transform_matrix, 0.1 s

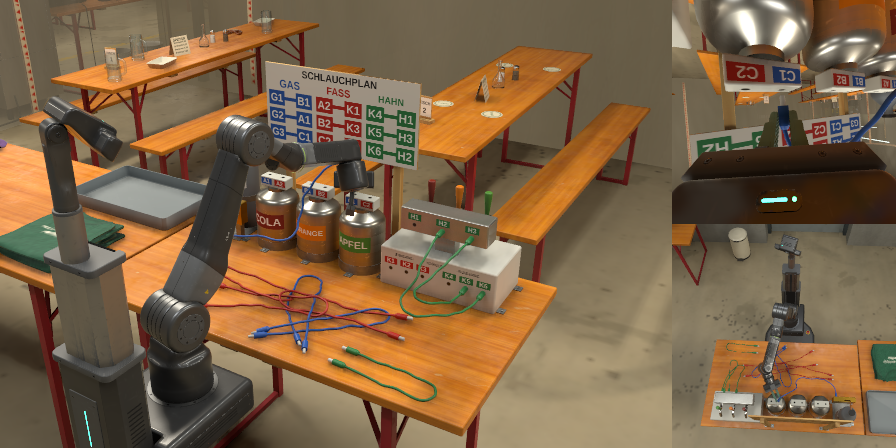R 784 -43 273, 79 44 -42, -48 88 0, 15. Base. Camera -946 -1060 1099, 76 48 -43, 53 -85 -1
matrix: -0.371 -0.483 0.793 0.784 -0.207 0.876 0.436 -0.043 -0.905 -0.002 -0.425 0.273; gripper: 0.015
base: 0.000 0.000 0.000

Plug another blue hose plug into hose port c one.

matrix: -0.378 -0.483 0.790 0.785 -0.211 0.876 0.435 -0.042 -0.901 -0.002 -0.433 0.264; gripper: 0.000
